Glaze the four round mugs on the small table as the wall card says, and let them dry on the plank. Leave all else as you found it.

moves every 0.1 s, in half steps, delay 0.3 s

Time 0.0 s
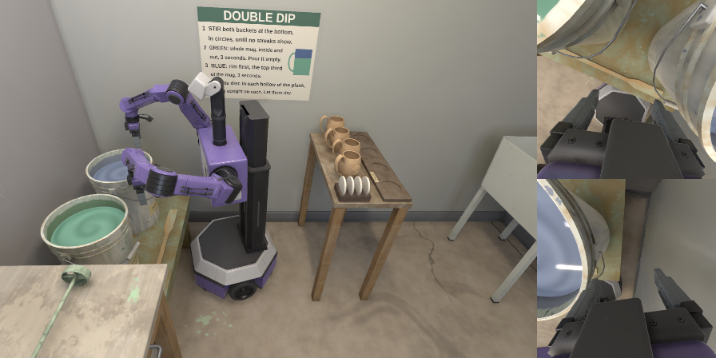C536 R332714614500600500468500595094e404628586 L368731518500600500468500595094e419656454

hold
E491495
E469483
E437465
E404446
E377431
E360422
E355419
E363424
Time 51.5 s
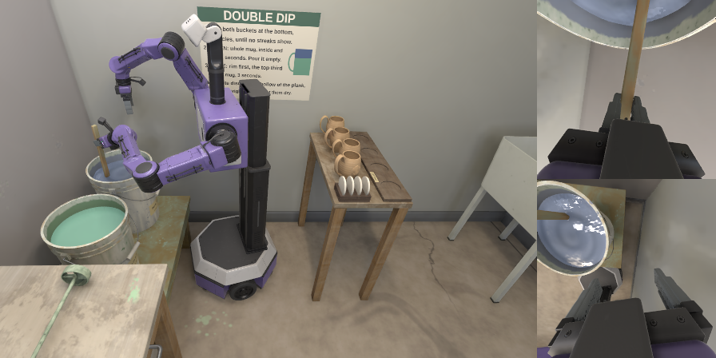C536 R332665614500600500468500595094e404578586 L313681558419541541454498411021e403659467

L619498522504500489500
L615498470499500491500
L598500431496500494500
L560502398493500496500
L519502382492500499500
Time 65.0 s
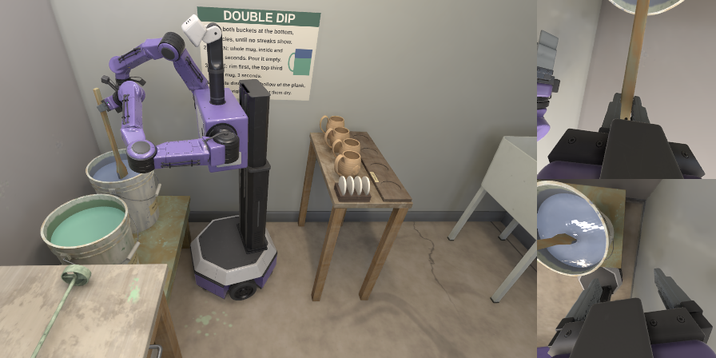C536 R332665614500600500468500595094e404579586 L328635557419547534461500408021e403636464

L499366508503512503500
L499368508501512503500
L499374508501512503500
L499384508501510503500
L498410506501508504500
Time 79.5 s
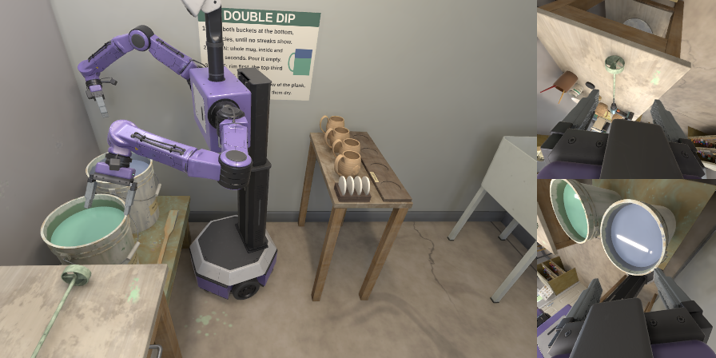C536 R311662587533582454460557572094e366577606 L396651409483581443597525506093e486617421

B500500565
R501498498 B500500570
B500500574
R501500498 B500500577
B500500580
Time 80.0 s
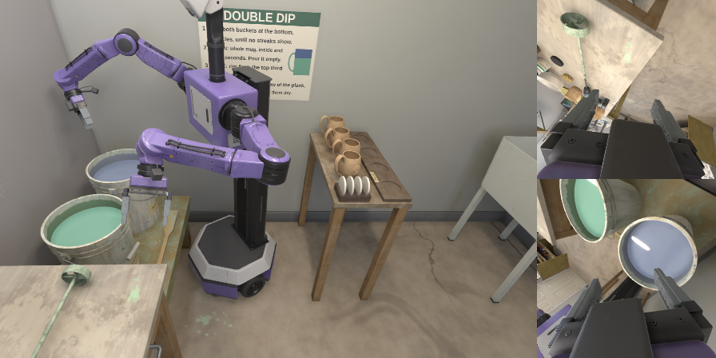C536 R308662554542582461446557562094e358577584 L428651397495581441593525525093e514617428

B500500583
B500500585
R500498500 L503498500 B500500586
B500500586
B500500587
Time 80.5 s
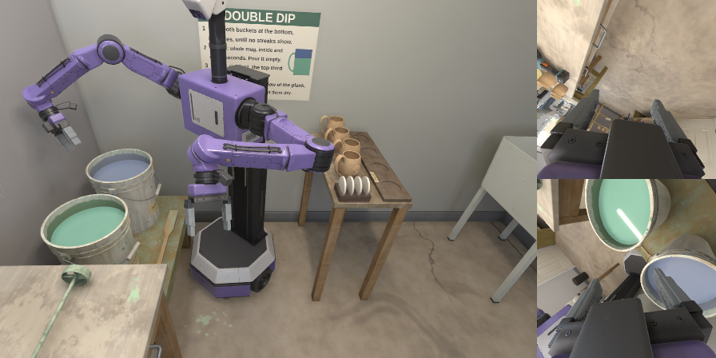C536 R315662508551582475430557544094e355577552 L475651393512581442582525551093e549617447

B500500586
B500500585
B500500583
B500500581
B500500578
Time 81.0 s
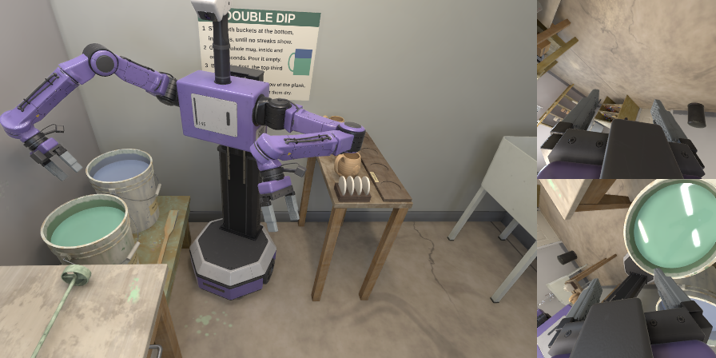C536 R338662463556582492420557520094e362577517 L526651404529581449562525574093e579617479

L498500500 B500500575
B500500571
B500500566
B500500561
B500500556
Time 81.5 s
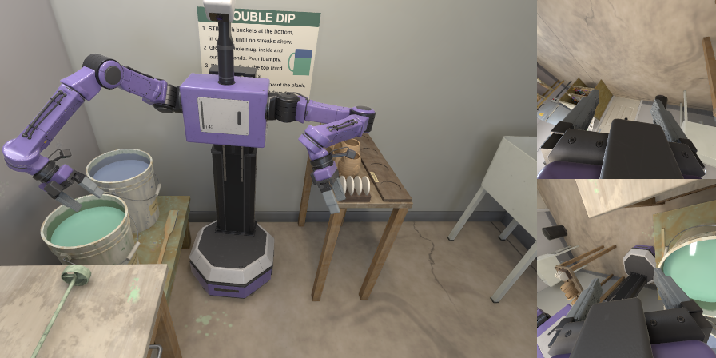C536 R371662429556582509418556496094e378577488 L568651428543581459538525589093e597617515

R498500502 B500500550
B500500544
L498500500 B500500538
B500500532
R498500500 L499500498 B500500524
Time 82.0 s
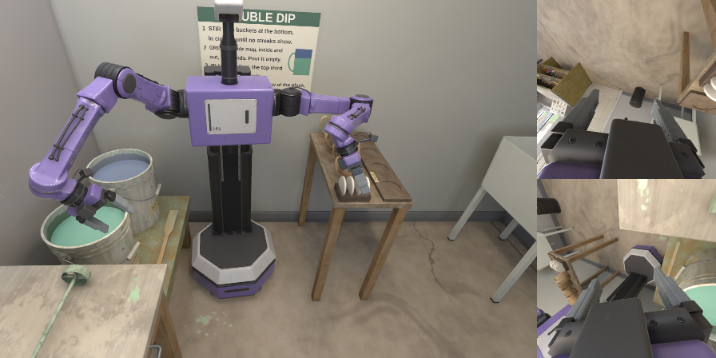C536 R401662411553582521421556478094e395577470 L594651453551581470517525595093e603617544

B500500517
R496500501 L497498497 B500500510
B502500504
B511500500
B526500499
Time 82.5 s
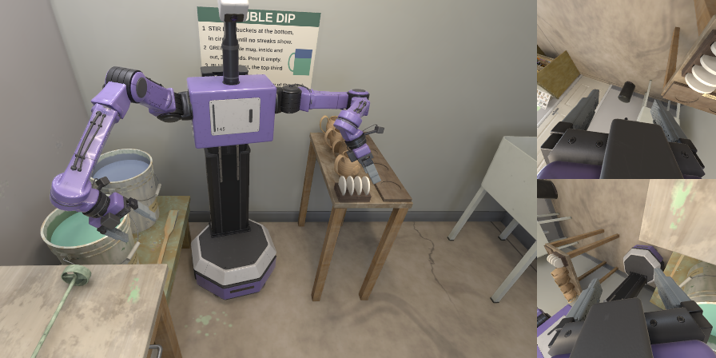C536 R417662405550582526423556469094e405577463 L604651467554581475507525597093e603617559

B541500499
B551500499
B556500499
B555500499
L499498504 B549500499
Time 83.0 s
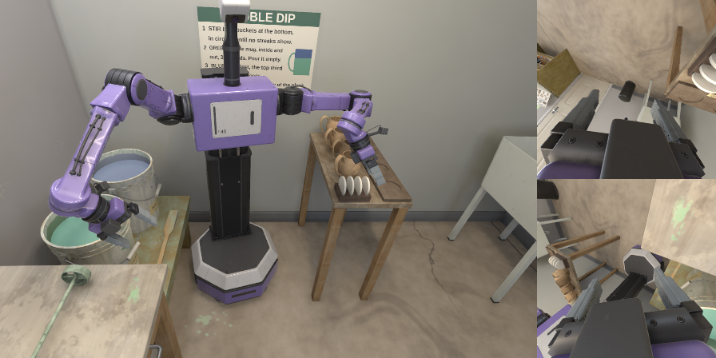C536 R420661397550582526424556468094e408576453 L607650460554580475506525596093e606617550

B537500499
B521500500
B507500502
B500500509
B499500520
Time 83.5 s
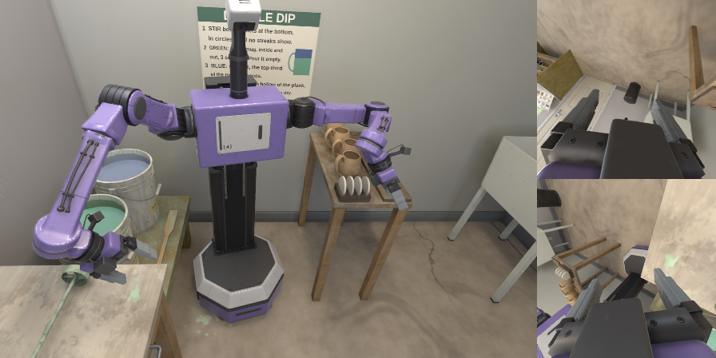C536 R428663370550582527424557469094e415576428 L615651432554581476506524597093e614617524

R502500501 L501500502 B499500533
R506502495 L505504497 B500500543
B500500552
R504498501 L502500505 B500500560
B500500567
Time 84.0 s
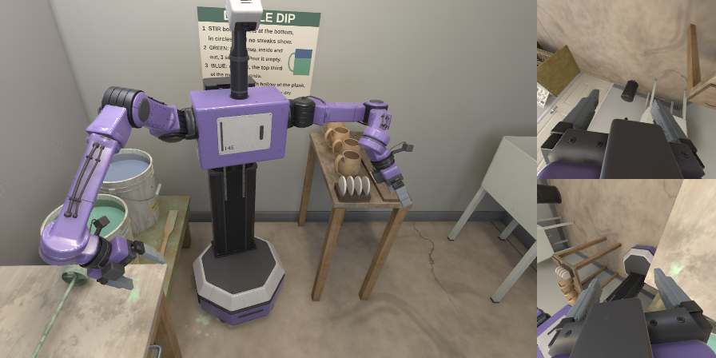C536 R435662367549582529425557465094e421576423 L619650439555580478501525597093e614617530

L500498504 B500500573
R503500499 B500500577
B500500580
B500500581
B500500580
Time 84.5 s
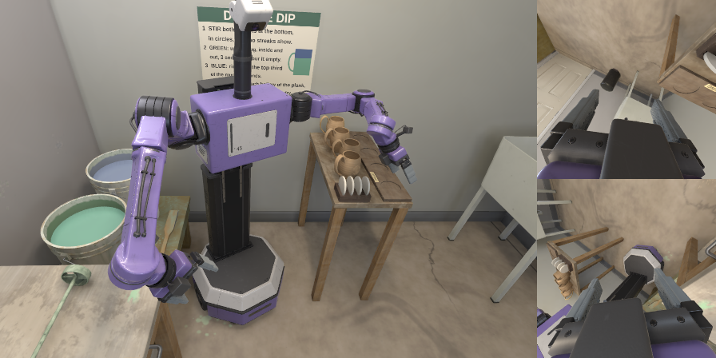C536 R472662361541582539435557449094e444577413 L634651473559581492479525595093e608617561

B500500578
B500500574
B500500569
B500500561
R497500500 B500500553
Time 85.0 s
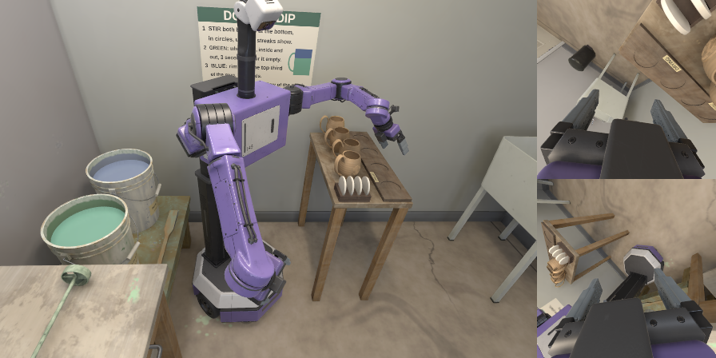C536 R523662368526582550455556431094e483577408 L641651526558581510450525583093e586617603

B500500544
B500500534
B500500523
R496500497 L500500496 B500500512
hold
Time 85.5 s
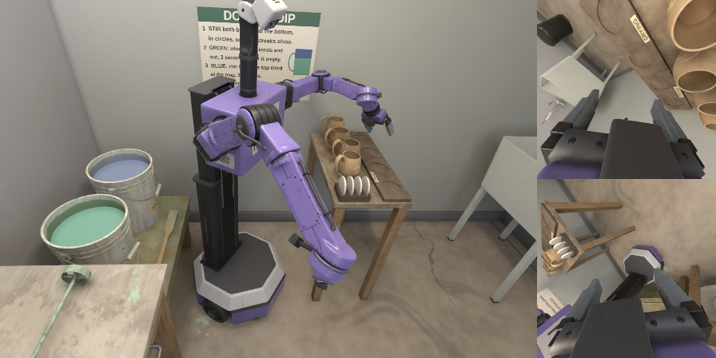C536 R551662379516582554469556424094e501577410 L637651556555581521436525572093e571617620

hold
hold
R500500500
hold
hold
